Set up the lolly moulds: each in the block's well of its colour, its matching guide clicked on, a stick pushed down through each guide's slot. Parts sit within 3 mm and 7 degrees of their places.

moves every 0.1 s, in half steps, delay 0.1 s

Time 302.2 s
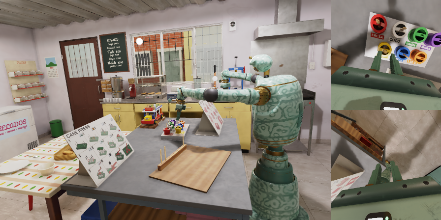C512 R655585764500600501579500561026e721544740 L521603623482598505524499597024e571550561

R533492477498470498500 L538418505495500480500
R529494479498472498500 L534426505495500480500
R520496485500478500500 L526446505494500484500
R514498490500486500500 L516468502496500490500
R508498494 L508484500
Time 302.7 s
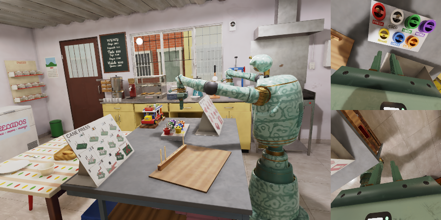C512 R663583759500600501560500580026e730546740 L529584625499600501524500597024e573539567

L502496500500500498500
L500500498
hold
hold
B493502506
B481506516
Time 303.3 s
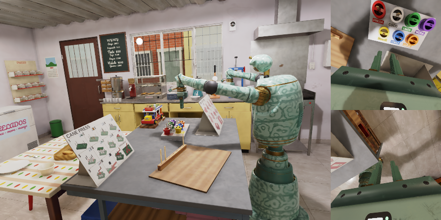C512 R663583758500600500559500580026e731546740 L529583625500600500524500597024e573538568

B468511526
B457514535
B449516542
B444517546
B443517547
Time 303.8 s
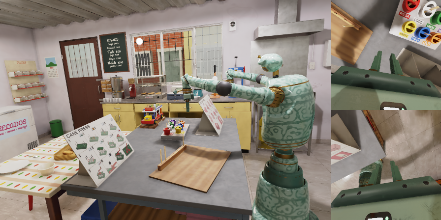C512 R658583737500600500550500586026e728546726 L539583590500600500513500599024e589538539

B445516546
B451515541
B459513534
B469510525
B482506515
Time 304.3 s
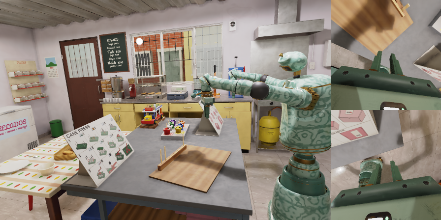C512 R656583705500600501536499593026e726546706 L562583540500600501497499600024e619538498

B495504507
R496504506498500500500 B503508510
B506518521
B508531533
B511541544
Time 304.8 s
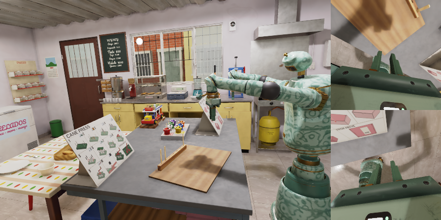C512 R649584696500600499530501595026e719546699 L565583526500600500491500600024e625538485

B513549554
B513555561
B514560565
B514562568
B514561568
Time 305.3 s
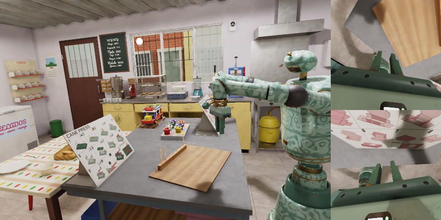C512 R608584649500600500509500600026e676546668 L562583466500600500471500596024e629538439

B514558565
B513554560
B512548552
B510540543
B508530533
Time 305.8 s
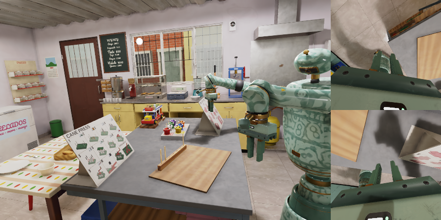C512 R575583588500600500486500599026e636546623 L574583399500600501449499586024e645538390

B505518521
B502507509
B502499508
B504494519
B506491533
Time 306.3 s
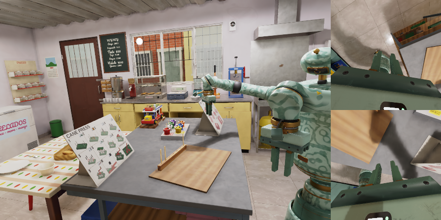C512 R568583569500600500478500598026e626546608 L581583380500600500442499582024e652538376

B509489546
B511487556
B513485564
B514484570
B514484572
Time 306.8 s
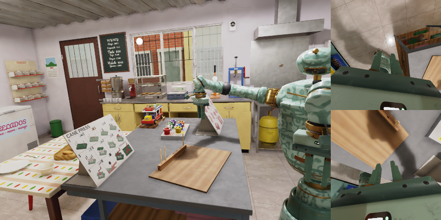C512 R550583547500600500460500592026e600546596 L598583364500600500428500570024e669538373

B514484571
B514484568
B512485562
B510488553
B508490542
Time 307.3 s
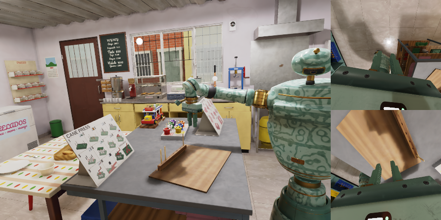C512 R532583509500600500438500578026e568546570 L627583346500600500412500548024e693538373

B506493530
B503496516
hold
hold
hold
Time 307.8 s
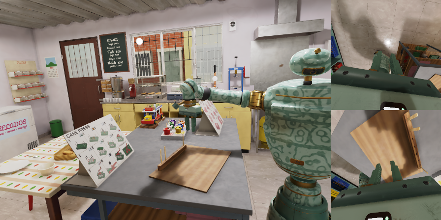C512 R529583495500600500430500572026e558546559 L639583341500600500408500539024e702538375

hold
hold
R488506506500498500500
R470516513500494500500
R445530520500488500500
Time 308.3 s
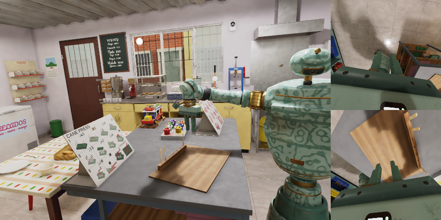C512 R528584495500600500430500571026e558546559 L639583341500600500408500540024e702538375

R425540528500484500500
R413546532500482500500
R411548533498480502500
R411546531498480502500
R415542530500482502500
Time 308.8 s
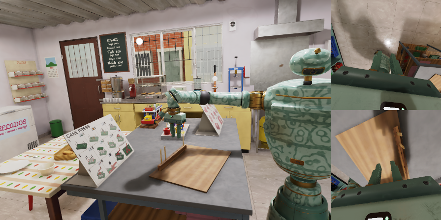C512 R507595503501600500420501560026e556553554 L639583341500600500408500540024e702538375

R437534522500488504500
R460522515500492504500
R480508509
hold
hold
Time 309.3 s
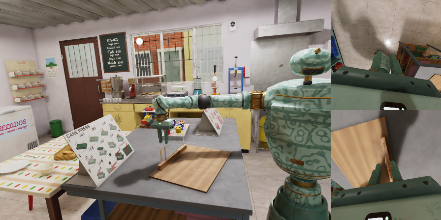C512 R493603508501600500414501551026e555556544 L639583341500600500408500540024e702538375

hold
R504508500
R506520500
R504534502
R504544502
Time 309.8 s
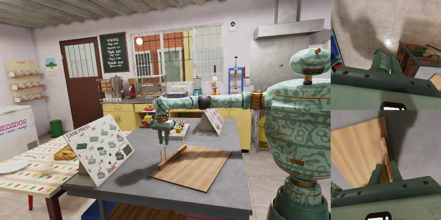C512 R493605508500600500414500551026e555558545 L639583341500600500408500540024e702538375

R504538500
R502526500
hold
hold
hold
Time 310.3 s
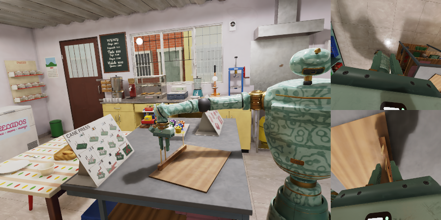C512 R493614508500600500414500551026e555561546 L639583341500600500408500540024e702538375

R500500500500500500474
hold
hold
hold
R502490502
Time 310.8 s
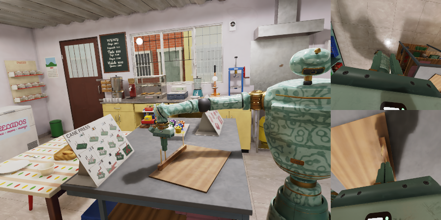C512 R493614508500600500414500551001e555561546 L639583341500600500408500540024e702538375

R502472502
R504446500
R508418498500504500500
R528414493500512500500
R560432488502526500500
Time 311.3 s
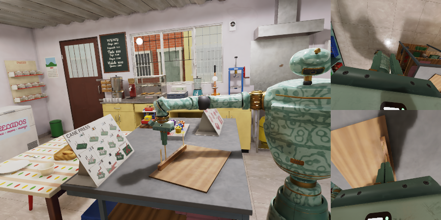C512 R494602508500600500415500552001e555557547 L639583341500600500408500540024e702538375

R580450486502536498500
R586458486500538498500
R586458484500538498500
R587458482500538498500
R587458482500538498500
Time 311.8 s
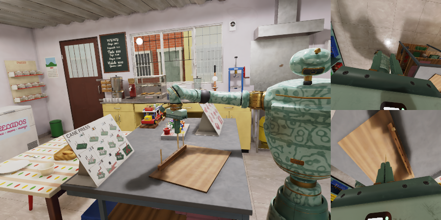C512 R514587504499600500435499576001e558550559 L639583341500600500408500540024e702538375

R584460484500536496500
R572466486500530496500
R550476491500522498500
R528486495500514498500
R512494498
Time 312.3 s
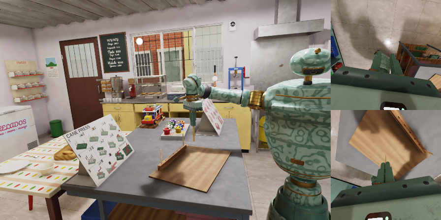C512 R533578500499600500460499591001e560544564 L639583341500600500408500540024e702538375

hold
hold
hold
B498499500
B495498501
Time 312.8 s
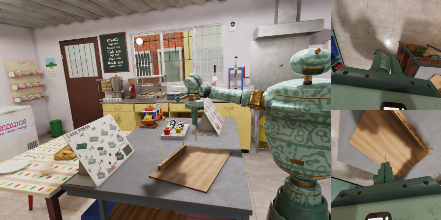C512 R535577500500600500462500592001e561543564 L639583341500600500408500540024e702538375

B492497501
B489496502
B485494502
B482493502
B479492503
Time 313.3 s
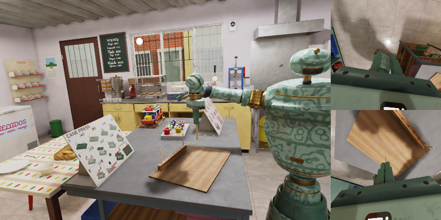C512 R538577504500600500461500592001e563543568 L642583347500600500408500539024e705538380

B475490504
B472489504
B469488504
B467487505
B464486505
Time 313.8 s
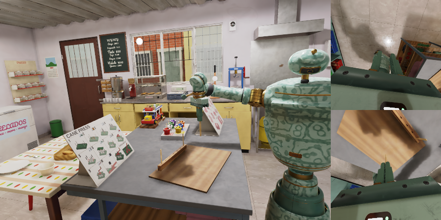C512 R545577517500600500460500592001e568543580 L652583361500600500407500538024e713538394

B461485505
B458483506
B455482507
B453482507
B451481506
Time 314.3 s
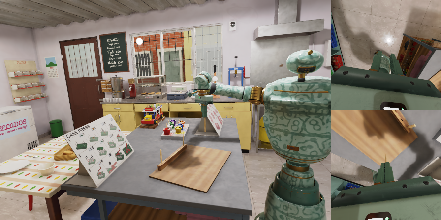C512 R555577536500600500458500591001e577543599 L666583382500600500406500535024e726538416

B449480507
B447479508
B445478508
B443477508
B441477508
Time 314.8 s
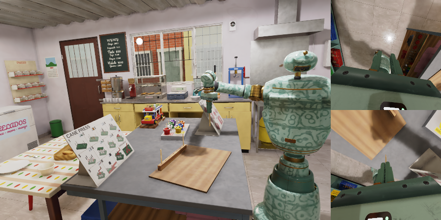C512 R568577561500600500455500589001e588543624 L683583410500600500406500533024e742538445

B439476508
B438476509
B438475509
B437475509
R500500500 B435474509
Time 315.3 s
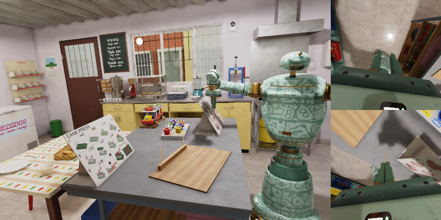C512 R582577590500600500452500588001e599543654 L702583444500600500404500530024e759538480

B435474509
B434474509
B434474509
B434474509
B434474510
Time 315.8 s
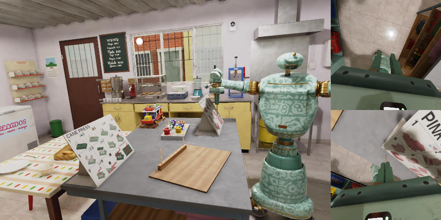C512 R595577622500600500449500586001e611543686 L721583480500600500403500526024e776538518

B434474510
B435474509
B435474509
B435474509
B436475509
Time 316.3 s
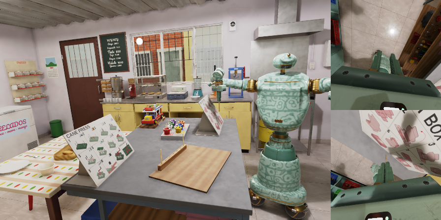C512 R608577654500600500446500584001e621543719 L738583517500600500403500523024e793538557

B438475509
B439476509
B440476508
B441477508
B443477508
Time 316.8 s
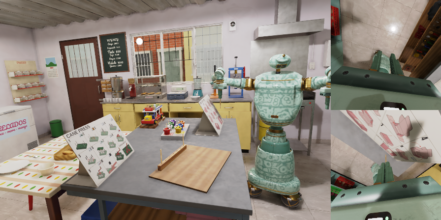C512 R618577685500600500443500582001e629543750 L753583552500600500402500519024e807538595

B445478508
B447479507
B449480507
B451481507
B453482507
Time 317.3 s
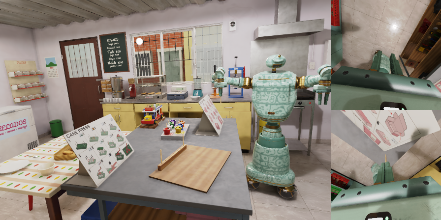C512 R627577712500600500441500581001e636543778 L765583583500600500401500516024e818538628

B456483506
B459484506
B461485505
B464486505
B467487505
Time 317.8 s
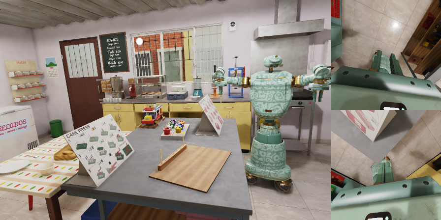C512 R633577733500600500439500579001e641543800 L774583607500600500401500514024e826538654

B470488504
B473489504
B476490503
B479492503
B482493503
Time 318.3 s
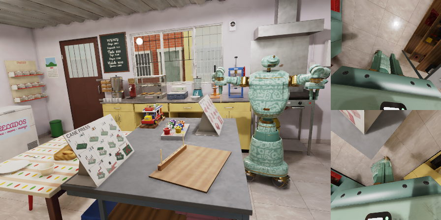C512 R637577748500600500438500578001e643543815 L780583624500600500401500513024e831538672

B486494502
B489496501
B492497501
B496498501
hold
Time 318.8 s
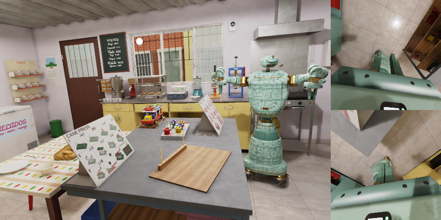C512 R638577753500600500437500578001e644543822 L782583631500600500401500512024e833538680

hold
hold
hold
hold
B500498501
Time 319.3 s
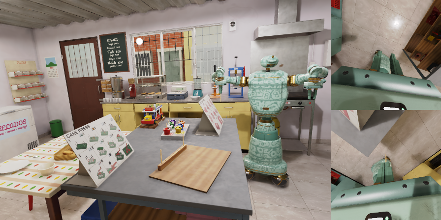C512 R638577753500600500437500578001e644543822 L782583630500600500401500512024e833538681

B500494503
B501489506
B502484508
B502478511
B502473513
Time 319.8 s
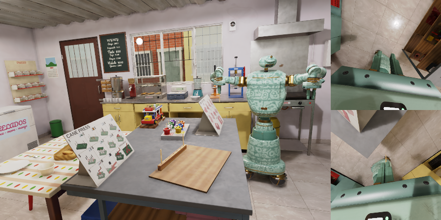C512 R634577753500600500436500577001e640543822 L781583633500600500401500510024e831538683

B503469515
B503465518
B503461520
B504457522
B505453524
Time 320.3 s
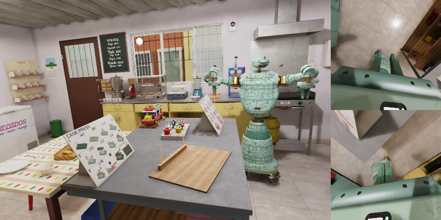C512 R620577751500600500431500572001e623543821 L775583641500600500400500503024e822538694

B505450525
B505447527
B506444529
B506441530
B506439530
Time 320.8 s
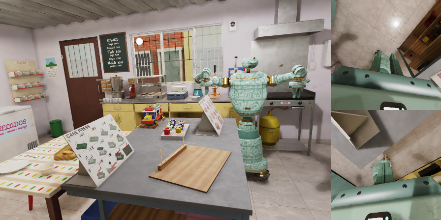C512 R600577746500600500424500565001e595543816 L765583653499600500400500493024e807538710

B507438531
B507436532
B507436533
B507436533
B507435533
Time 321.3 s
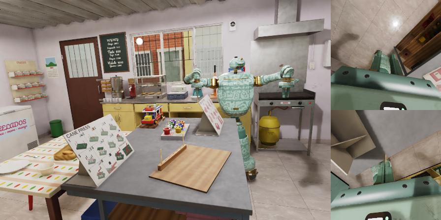C512 R575577737500600500416500555001e563543806 L750583666500600500402500481024e785538727

B506435533
B506436532
B507438531
B507439531
B506441530
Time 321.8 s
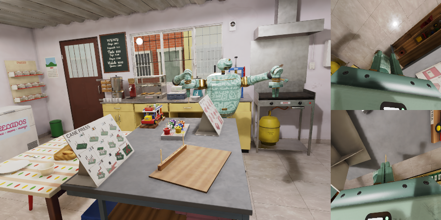C512 R552577726500600500410500544001e531543793 L735583677500600500405500468024e762538742

B505443529
B505445527
B505448526
B505452525
B505456523
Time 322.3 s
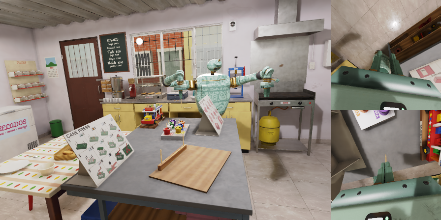C512 R533577714500600500406500534001e505543778 L720583685500600500409500458024e740538753

B504459520
B503463518
B503468516
B503472514
B502477512
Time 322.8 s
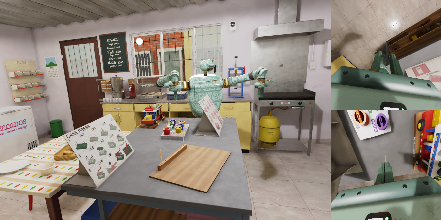C512 R521577705500600500404500527001e488543765 L710583689500600500412500452024e724538759

B501482510
B501487507
B501492504
hold
hold
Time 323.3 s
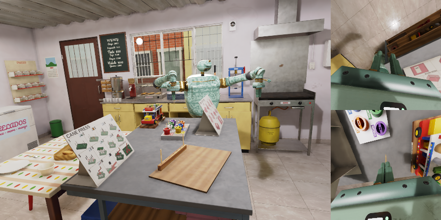C512 R517577701500600500403500524001e481543760 L706583690500600500414500450024e717538761

hold
hold
hold
hold
hold
R504502486
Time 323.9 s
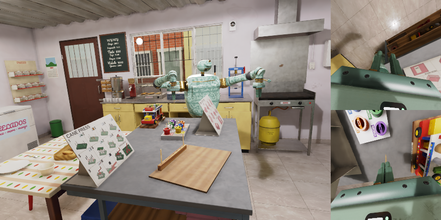C512 R517577701500600500403500524001e481543760 L707583690500600500414500450024e717538761

R509508466
R518516440
R524520419
R529522407
R529524403498502500500
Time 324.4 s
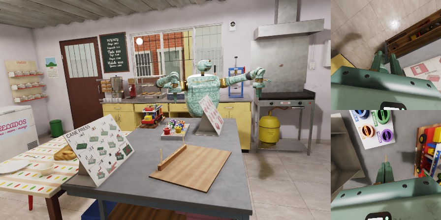C512 R521580688500600501403500524001e488543750 L707583690500600500414500450024e717538761

R529524403
R527522409
R520518433
R513510456
R505504480
